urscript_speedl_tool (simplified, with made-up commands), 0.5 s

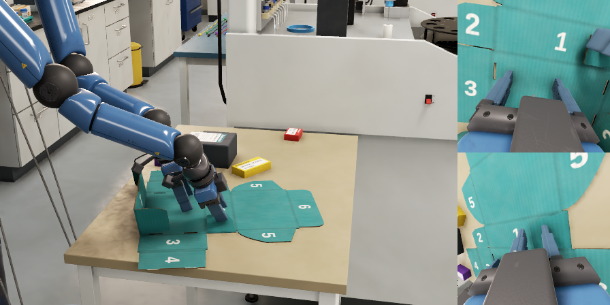R -27 714 1422, 33 87 37, 5 38 -93, 31. L -118 727 1518, 31 95 1, 4 0 -100, 80. Base. Camera 746, 0 37 93, 100 1 0

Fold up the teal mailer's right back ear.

right: speedl(in_tool([0.029, 0.011, -0.077, -0.28, -0.01, -0.10]), a=5)
right: rq_move(169)
left: speedl(in_tool([0.000, 0.000, 0.000, 0.00, 0.00, 0.00]), a=5)
left: rq_move(38)
set_base([0.000, 0.000, 0.000])
